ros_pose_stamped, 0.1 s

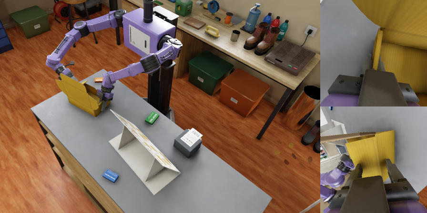R 588 -119 912, -16 74 -65, 14 -63 -76, 71. L 554 94 844, 50 13 -86, 22 -98 -2, 14. Base. Camera 1099 1035 2065, -51 -42 -75, -69 73 6
right_pose: {position: {x: 0.5878, y: -0.1192, z: 0.9120}, orientation: {x: -0.902, y: -0.099, z: 0.044, w: 0.418}}
right_gripper: {position: 0.0715}
left_pose: {position: {x: 0.5544, y: 0.0940, z: 0.8444}, orientation: {x: -0.958, y: -0.103, z: -0.265, w: 0.037}}
left_gripper: {position: 0.0138}
base: {forward: 0.0000, left: 0.0000, turn_left: 0.000}

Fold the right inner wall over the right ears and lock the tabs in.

right_pose: {position: {x: 0.5889, y: -0.1109, z: 0.9055}, orientation: {x: -0.940, y: -0.103, z: 0.035, w: 0.323}}
right_gripper: {position: 0.0664}
left_pose: {position: {x: 0.5573, y: 0.0959, z: 0.8370}, orientation: {x: -0.956, y: -0.102, z: -0.273, w: 0.043}}
left_gripper: {position: 0.0118}
base: {forward: -0.0002, left: 0.0000, turn_left: 0.000}
